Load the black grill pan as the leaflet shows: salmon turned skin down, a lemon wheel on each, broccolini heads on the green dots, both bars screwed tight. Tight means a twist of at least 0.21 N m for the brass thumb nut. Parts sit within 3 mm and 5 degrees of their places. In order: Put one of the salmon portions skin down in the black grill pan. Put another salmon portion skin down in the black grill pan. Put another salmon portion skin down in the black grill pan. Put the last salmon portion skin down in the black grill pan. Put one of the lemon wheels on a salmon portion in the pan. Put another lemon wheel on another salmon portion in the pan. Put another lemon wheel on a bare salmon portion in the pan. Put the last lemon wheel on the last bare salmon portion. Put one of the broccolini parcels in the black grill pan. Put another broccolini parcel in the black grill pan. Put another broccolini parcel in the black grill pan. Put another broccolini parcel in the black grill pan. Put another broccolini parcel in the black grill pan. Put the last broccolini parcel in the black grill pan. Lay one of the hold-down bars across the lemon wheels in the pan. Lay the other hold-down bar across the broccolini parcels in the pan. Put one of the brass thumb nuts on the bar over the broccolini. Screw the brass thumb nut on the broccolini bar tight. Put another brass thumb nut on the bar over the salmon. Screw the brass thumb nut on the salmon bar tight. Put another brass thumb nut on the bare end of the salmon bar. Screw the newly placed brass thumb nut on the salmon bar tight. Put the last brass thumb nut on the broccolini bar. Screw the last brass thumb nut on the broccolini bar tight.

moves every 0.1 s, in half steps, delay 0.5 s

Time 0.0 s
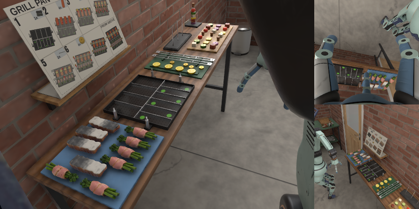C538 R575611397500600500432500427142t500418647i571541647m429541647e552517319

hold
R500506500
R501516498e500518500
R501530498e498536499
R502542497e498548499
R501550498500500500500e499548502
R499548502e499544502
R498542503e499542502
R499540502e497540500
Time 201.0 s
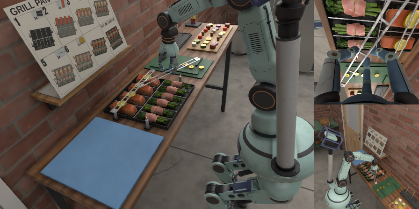C538 R499645495495600505432493573028t500470647i515510648m485510649e566548444

R492532470498490501500
R496522486499496503500
R498512494
R499502498498500501500
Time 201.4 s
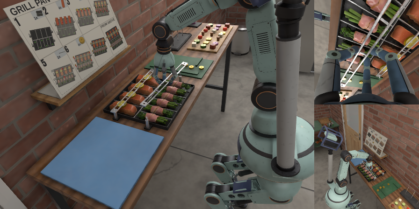C538 R493648475493600506413491549028t500470647i515510648m485510649e569546440

R500498500
hold
hold
R500502500
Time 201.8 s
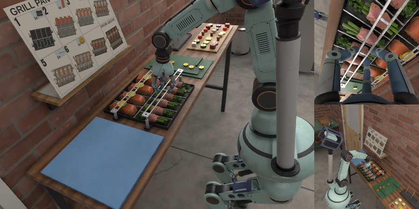C538 R492653470492600505411490545028t500470647i515510648m485510649e568547440

R498506501
R499508503
R501508502
R500508500
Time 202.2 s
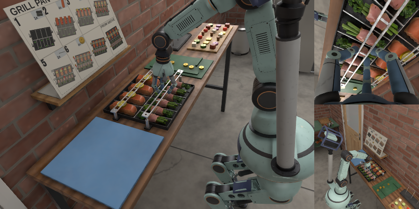C538 R492653470491600505411490545028t500470647i515510648m485510649e567547440

R500506500
R500506500
hold
R500502500
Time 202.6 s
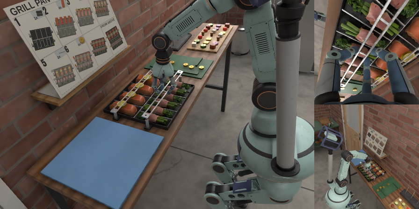C538 R492655470491600505411490545028t500470647i515510648m485510649e567547441

hold
hold
hold
hold
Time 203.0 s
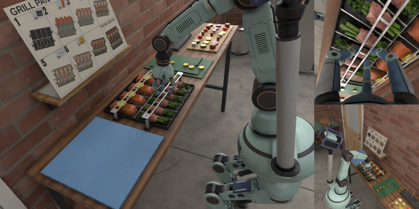C538 R491656470491600505411490545028t500470647i515510648m485510649e566547441

R501500497
hold
R501502497
R500504500
R500504500
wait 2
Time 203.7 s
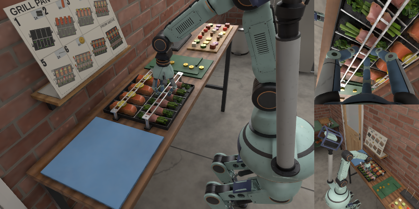C538 R492657470491600505411490545028t500470647i515510648m485510649e566547441

hold
R500502500
R500506500
R500508500
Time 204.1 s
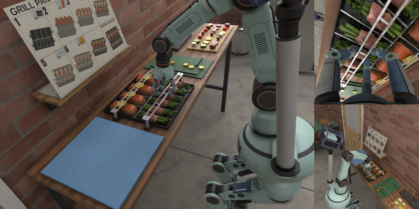C538 R492657470491600505411490545028t500470647i515510648m485510649e565548441

R500508500
hold
hold
hold
Rt500487499i499500500m501500500
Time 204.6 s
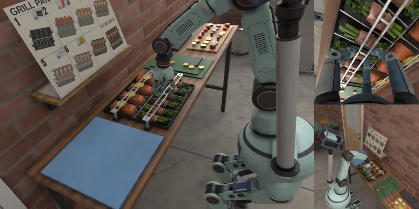C538 R492659470491600505411490545028t500470647i515510648m485510649e565548441

Rt500488499i499500500m500499500
Rt500488499i500501500m499500500
Rt500493500i501500500
R500502500t500499501m500499500
Rt500502501i500499500
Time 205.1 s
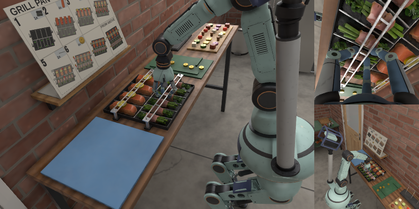C538 R492659470491600505411490545028t500470647i515510648m485509649e564548442

Rm501499499
Rt500502500m502499499
hold
Rm501498500
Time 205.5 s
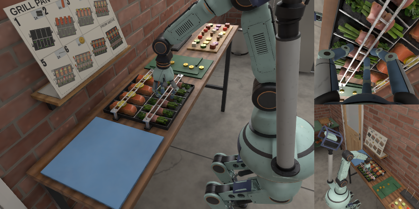C538 R492659470491600505411490545038t500457646i515511649m485510649e564548442

hold
Rm500498500
R500498500t500513500i509504498m489505498
R503490501m487506497
R504478502500498500500m488506497
R512470514500490500500t500504499m496502499
R523468528502480499500m500500501
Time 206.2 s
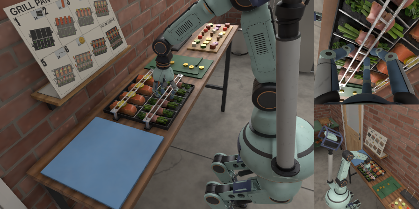C538 R491659470491600505411490545035t500459647i515510649m486509649e564548442

R540474548502466496500m502499501
R554482565504452495500
R564488580504442495500
R573488591506434494500
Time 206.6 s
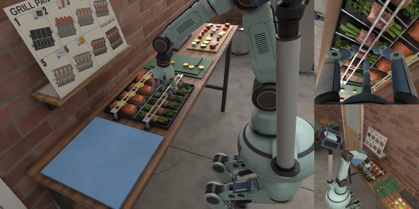C538 R493655471491600504410490542041t500471647i524514647m474515646e567547441

R575490594506432494500
R575490594506432494500
R576496596504430495500
R575502597503430493500
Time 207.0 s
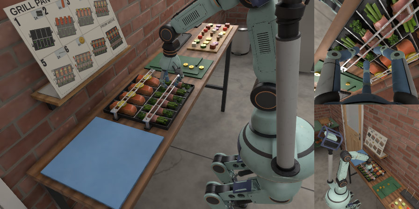C538 R504651485492600504401492510040t500472646i524514647m476514646e571546440

R575510597503430493500
R572516593503432493500
R569518588503434493500
R566520584502438492500
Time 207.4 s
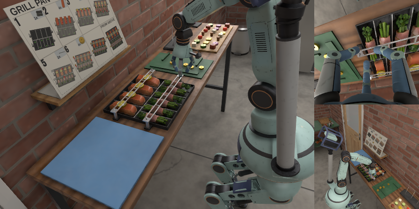C538 R518649502493600503406495466040t500472646i524514647m476514646e572546441

R556522569501450494500
R543522553501460494500
R529520536502474496500
R515514522501484497500
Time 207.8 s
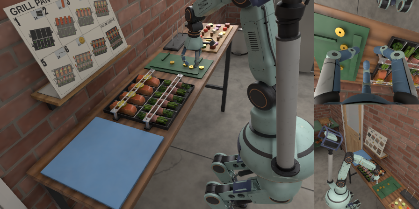C538 R536651525497600501441498419040t500472646i524514647m476514646e568549453

R506506508
hold
R500500500
hold
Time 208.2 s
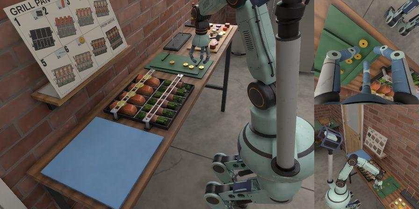C538 R545656537500600500468500405040t500472646i524514647m476514646e567552463

R500502500
R500512500
R500524500
R498538501
R500546500
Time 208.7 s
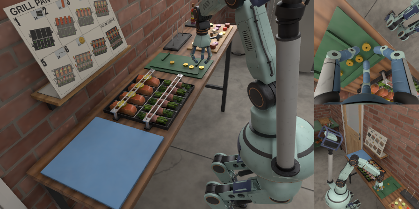C538 R546657538500600500471500404040t500472646i524514647m476514646e567553464

R500540500
R500526500
R500514500
hold
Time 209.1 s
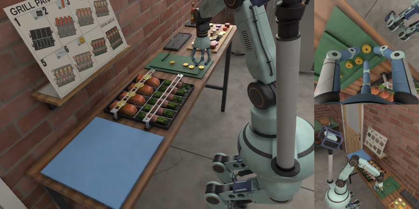C538 R546660538501600500470500404040t500472646i524514647m476514646e566553465

hold
Rt500504500i496497500m504498500
hold
Rt500504500i496497500m504498500
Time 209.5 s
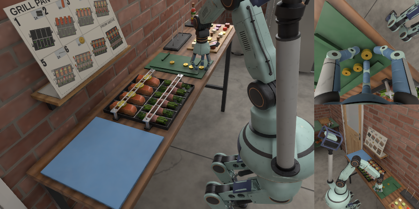C538 R546668538501600500470500404040t500472646i524514647m476514646e565556469

Rt500504500i495498500m504498500
Rt500504500i495498500m504498500
Rt500504500i495498500m504498500
Rt500504500i495497500m504498500
Rt500501500i498499499m501499499
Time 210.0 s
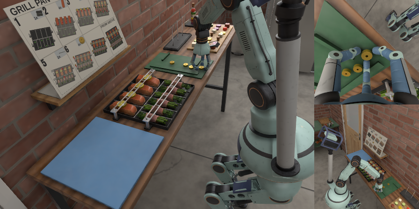C538 R546668538501600500470500404032t500476646i521512647m479512646e565556469

Rt500506497i492495495m508495495
Rt500511494i485491491m515491491
Rt500515493i481489489m519490490
R500490500
R498478497500498500500
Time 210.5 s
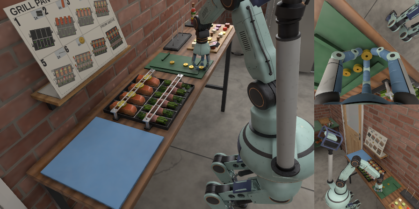C538 R546668538501600500470500404024t500480647i517510647m482510647e565556469

R491464489501492502500t500513494
R478456478500484500500m518489490
R460452462498474501500
R441452448498462501500
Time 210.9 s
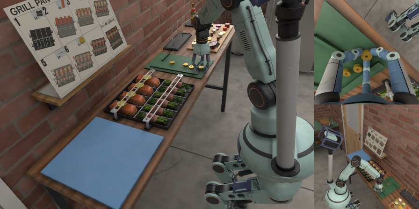C538 R546668538501600500470500404021t500481646i516509646m484509646e565555469

R429454434498452501500
R424460426498446501500
R425470428498448501500
R429480437498452501500
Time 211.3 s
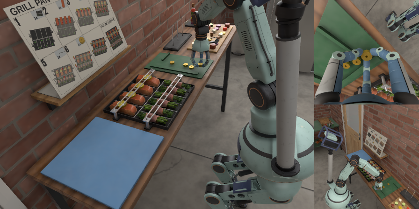C538 R543660535500600500479500402021t500482646i516508646m484510646e566552462

R443498451500460500500i481492490
R457514464500470500500
R470518477500480500500
R481516486500488500500
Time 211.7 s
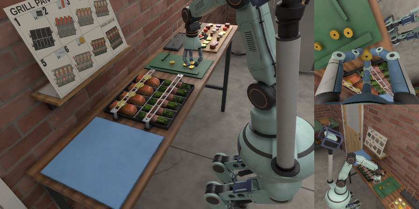C538 R527650520500600500515500401021t500482646i516508646m484510646e566549452

hold
R499502498499498503500
R500500500
hold
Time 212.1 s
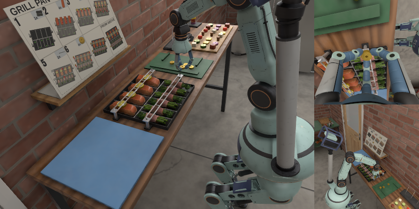C538 R517650511500600500539500408021t500482646i515509646m483509646e565549450

R501502502
R501506502
R501510502
R499514503
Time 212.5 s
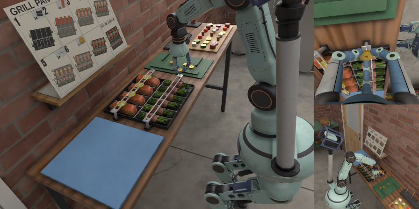C538 R514652509500600500545500411021t500482646i515509646m483509646e564549450

R499514503
R500508500
hold
Ri483490490m519490490
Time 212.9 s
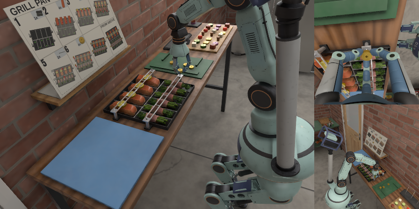C538 R514653509500600500545500411021t500482646i515509646m483509646e564550451

hold
hold
R500504500t500514493i481490489m520489489
R500508500
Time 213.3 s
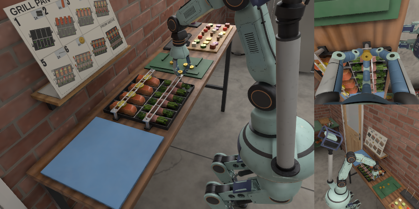C538 R514655510500600500545500411021t500482646i515510646m483509646e563550451

R500508500
R500504500500506500500
R501502502500528500500
R501502502500554500500
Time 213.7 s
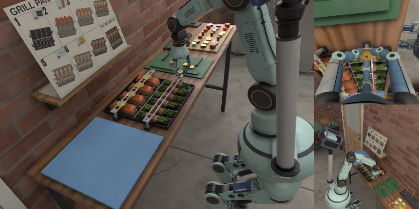C538 R514655510500600500545500411021t500482646i516509646m484510646e563550451

R502502499500584500500
R502502499500606500500i480492489
R502502499499616498500
R502502499499618498500
